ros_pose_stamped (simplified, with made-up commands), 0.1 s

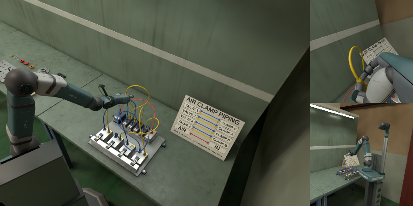R 143 -562 353, 61 -61 -50, -69 -73 5, 2, tips 18 34 106, 18 57 108, 6 45 62. Base. Camera -624 -118 1156, 54 -48 -70, -59 -80 9
pose: {position: {x: 0.1426, y: -0.5619, z: 0.3526}, orientation: {x: 0.809, y: -0.307, z: 0.456, w: 0.206}}
gripper: {position: 0.0018}
thumb: {thumb_x: 0.0183, thumb_y: 0.0340, thumb_z: 0.1064}
index: {index_x: 0.0185, index_y: 0.0565, index_z: 0.1080}
middle: {middle_x: 0.0064, middle_y: 0.0453, middle_z: 0.0624}
base: {forward: 0.0000, left: 0.0000, turn_left: 0.000}

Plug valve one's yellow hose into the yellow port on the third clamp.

pose: {position: {x: 0.1430, y: -0.5619, z: 0.3526}, orientation: {x: 0.810, y: -0.307, z: 0.456, w: 0.206}}
gripper: {position: 0.0000}
thumb: {thumb_x: 0.0186, thumb_y: 0.0431, thumb_z: 0.1013}
index: {index_x: 0.0202, index_y: 0.0463, index_z: 0.1012}
middle: {middle_x: 0.0064, middle_y: 0.0454, middle_z: 0.0624}
base: {forward: -0.0508, left: 0.0000, turn_left: 0.001}
